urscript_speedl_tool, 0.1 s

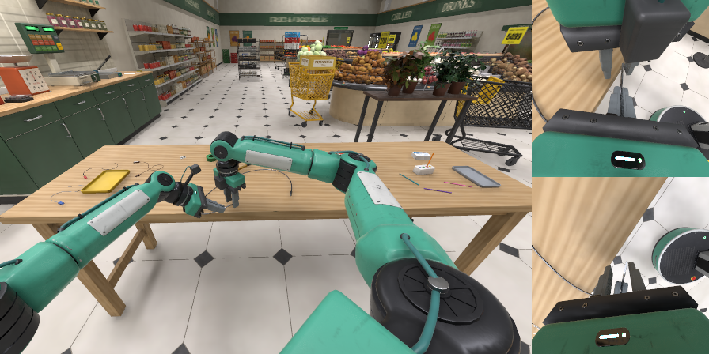R -117 463 559, 1 100 1, 71 0 -71, 30. L -153 474 532, 71 64 29, 38 0 -92, 3. Camera 526, 0 54 84, 100 0 0

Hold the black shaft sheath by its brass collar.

speedl(in_tool([0.150, -0.074, -0.040, 0.15, 0.34, -0.17]), a=5) # right
rq_move(185) # right
speedl(in_tool([0.000, 0.000, 0.000, 0.00, 0.00, 0.00]), a=5) # left
rq_move(255) # left
